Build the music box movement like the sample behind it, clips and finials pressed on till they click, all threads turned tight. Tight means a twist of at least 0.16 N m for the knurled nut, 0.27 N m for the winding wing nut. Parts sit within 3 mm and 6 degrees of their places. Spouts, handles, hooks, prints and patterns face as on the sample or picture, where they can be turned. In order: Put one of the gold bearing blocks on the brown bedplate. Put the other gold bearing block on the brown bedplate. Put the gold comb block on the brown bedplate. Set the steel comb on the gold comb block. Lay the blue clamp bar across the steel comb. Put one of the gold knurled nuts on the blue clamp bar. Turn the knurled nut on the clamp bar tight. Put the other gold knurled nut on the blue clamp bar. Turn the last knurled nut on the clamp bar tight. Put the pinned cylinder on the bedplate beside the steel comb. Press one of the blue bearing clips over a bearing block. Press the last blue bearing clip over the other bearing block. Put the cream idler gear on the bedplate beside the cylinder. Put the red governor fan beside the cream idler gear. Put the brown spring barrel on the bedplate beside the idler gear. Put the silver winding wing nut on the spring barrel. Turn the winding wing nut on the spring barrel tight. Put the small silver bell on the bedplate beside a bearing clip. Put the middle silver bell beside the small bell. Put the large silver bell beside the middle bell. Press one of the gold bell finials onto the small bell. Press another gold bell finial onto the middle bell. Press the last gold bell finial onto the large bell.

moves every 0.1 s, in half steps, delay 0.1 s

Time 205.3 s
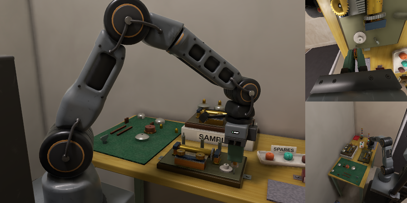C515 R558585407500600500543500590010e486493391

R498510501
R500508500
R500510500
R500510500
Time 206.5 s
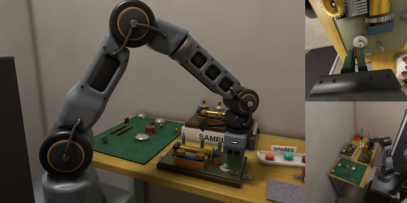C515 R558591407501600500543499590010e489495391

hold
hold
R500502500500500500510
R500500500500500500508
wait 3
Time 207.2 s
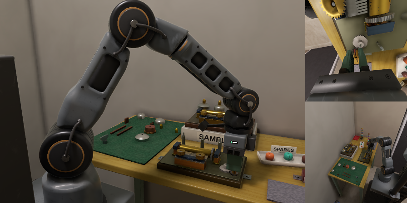C515 R558591407501600500543499590019e489495391

hold
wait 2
R500488500
R498474501500500500538
R494452509500496500500
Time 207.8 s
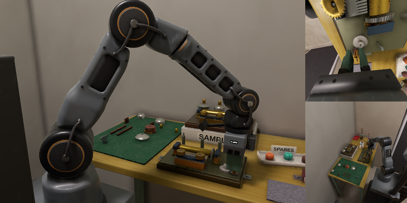C515 R558589407501600500543499590018e487494391

R486438523500488500500
R469446548500478500500
R451466573500472500500
R444486587498468501500
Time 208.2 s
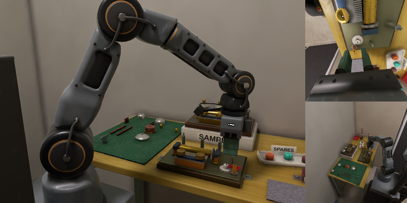C515 R553578414501600500533499594038e479490392

R440496589498468501500
R440500589501468502500
R440500592501468502500
R440500592500468500500
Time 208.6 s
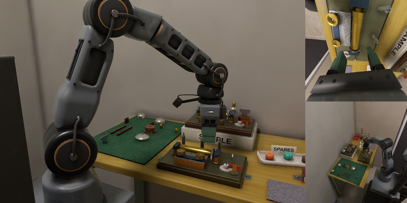C515 R540577433501600500509500600056e474489397

R438502593500466500500
R439500590503468501500
R442500591501468502500
R442502591501468502500
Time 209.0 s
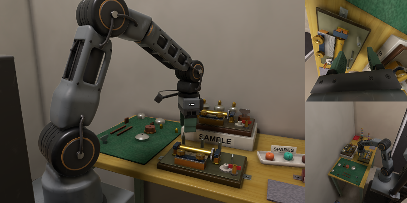C515 R527577453501600500485500599056e471490402

R440502592501466502500
R440500592502466499500
R440500592502468499500
R440502592501468502500
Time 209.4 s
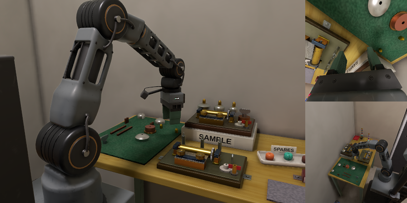C515 R513577473501600500461500592056e469492411

R442504591501468502500
R443514590500468500500
R446526583500466500500
R462548559501466502500
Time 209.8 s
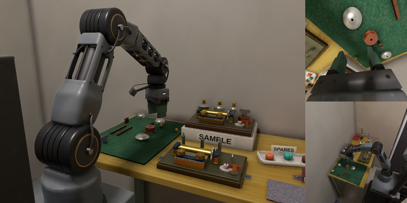C515 R500579492501600500440501580056e468498423

R479562534503470501500
R492554514503478501500
R498536504500484500500
R502516499
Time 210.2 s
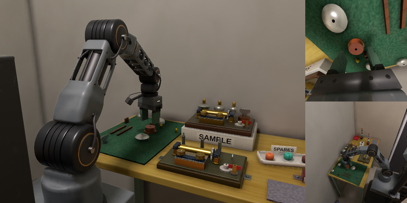C515 R496590499500600500425500566056e469502429

hold
hold
hold
R500504500
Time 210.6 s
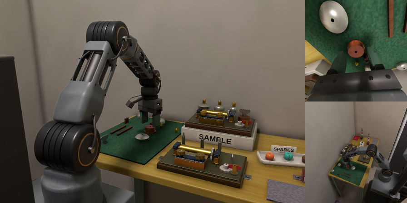C515 R496591499501600500424500565056e469502429

R500510500
R499520498
R499526498
R500522500
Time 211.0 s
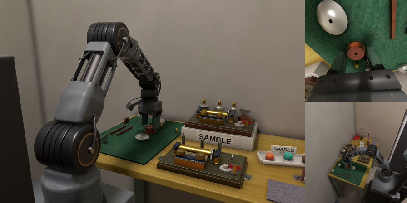C515 R496595499501600500424500565056e469503430

R500514500
hold
hold
R500500500500500500480
hold
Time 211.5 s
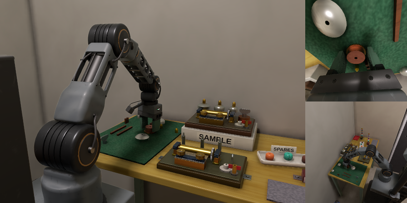C515 R496597499500600500424500565056e470504431

hold
hold
hold
hold
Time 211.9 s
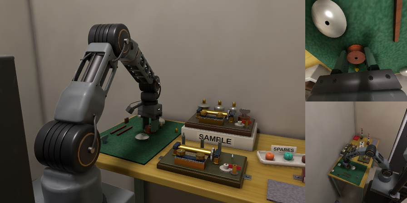C515 R496597499501600500424500565042e470504431

R500496500
R500488500500500500492
R500474500
R500452500500502500500
R503432498500506500500
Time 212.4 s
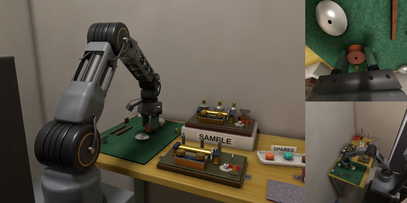C515 R496591499501600500424500565042e469502429

R513416487500512500500
R525414472500518500500
R541438448500520500500
R557466429500520500500
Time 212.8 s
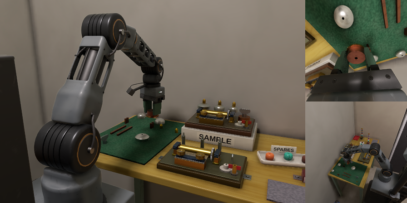C515 R501575493501600500432500574042e468496420

R564488422500520500500
R568496420500520500500
R566500421500518500500
R568500420500518500500
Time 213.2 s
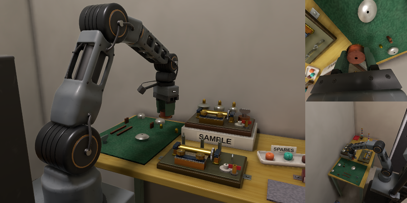C515 R516574475500600501444499583042e471492411

R568500420500520500500
R565500419497520499500
R565500419497520499500
R568500420500518500500
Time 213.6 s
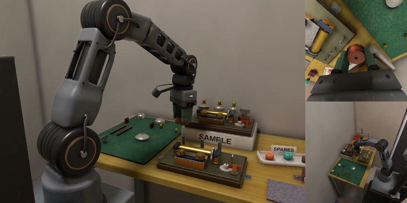C515 R530574458500600500457500590042e474491404

R568500420500518500500
R568500420499520498500
R566500421499520498500
R568500420500520500500
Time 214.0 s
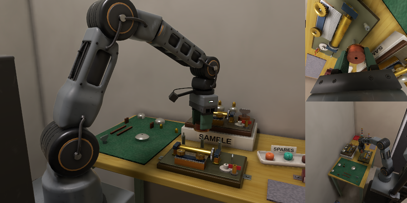C515 R545574441501600501470500595042e478491399

R566502421500520500500
R564508422497520499500
R554524435497518499500
R540538454500518500500
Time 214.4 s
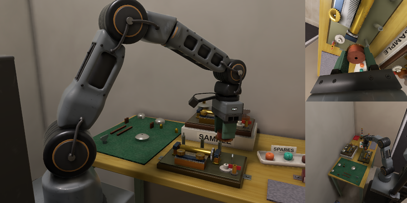C515 R558576425500600500484500599042e486494396

R520538476500514500500
R506528491499508498500
R500514500499504498500
hold
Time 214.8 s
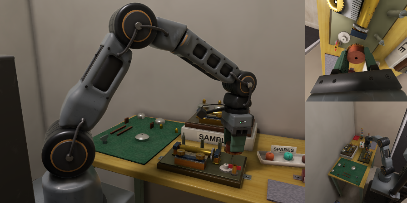C515 R561583421501600500492500600042e489496396

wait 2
R500500500
R500504500
R500508500
R500510500
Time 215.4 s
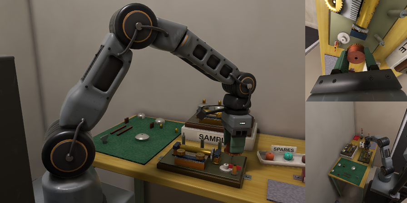C515 R561583421501600500492500600042e489496396

R500510500
R500510500
R500510500
R500510500
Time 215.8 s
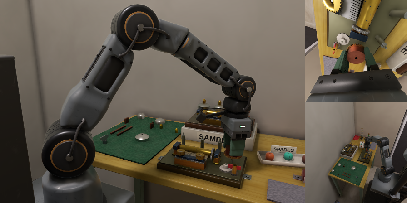C515 R561586421501600500492500600042e490497397

R498510501
R498510501
R500510500
R500510500
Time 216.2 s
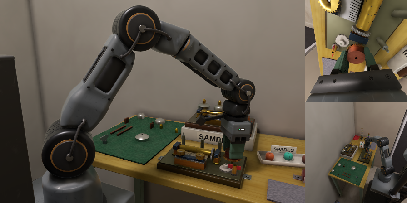C515 R561588421501600500492500600042e491497397

R500512500
R500510500
R500510500
R500510500
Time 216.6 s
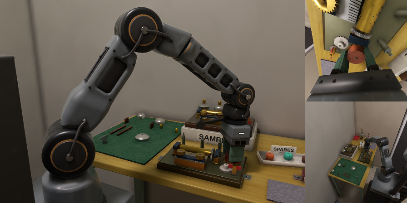C515 R561591421500600500492500600042e492498397

R500510500
R500510500
R500508500
hold
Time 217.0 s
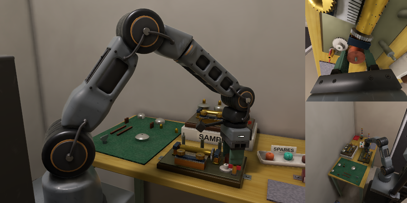C515 R561593421501600500492500600042e493498398

hold
R500502500500500500510
R500500500
hold
hold
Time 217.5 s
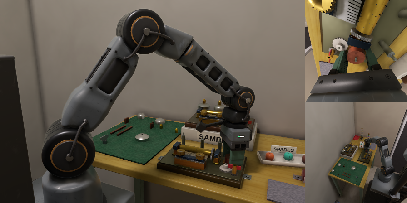C515 R561593421501600500492500600052e493499398

hold
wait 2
R500488500
R498474501
R495452503502492499500
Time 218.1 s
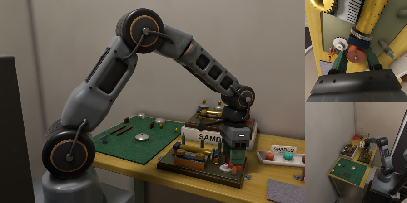C515 R561590422501600500492500600052e492498397

R484436508502480499500
R457436518500464500500
R429450530498452501500
R413472538498446501500
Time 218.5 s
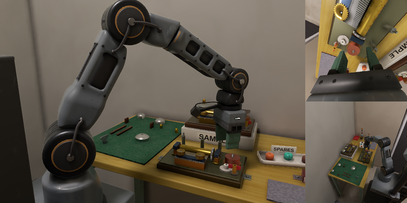C515 R552578425501600500467500595052e481492395

R406490542501444502500
R403500545501442502500
R403500545500444500500
R400500544500444500500
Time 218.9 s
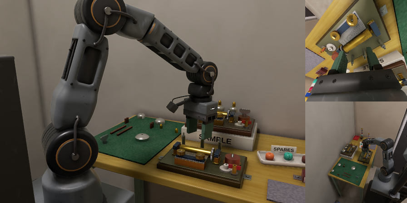C515 R531576435501600500432501573052e468487394

R402500543501444502500
R403502545501444502500
R403502545501444502500
R401500546500442500500
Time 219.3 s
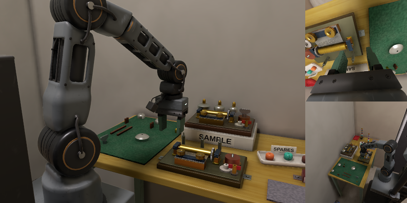C515 R510577444501600501408501538052e458485390

R403500545500442500500
R403500545501444502500
R402500543499444503500
R403500545498444501500
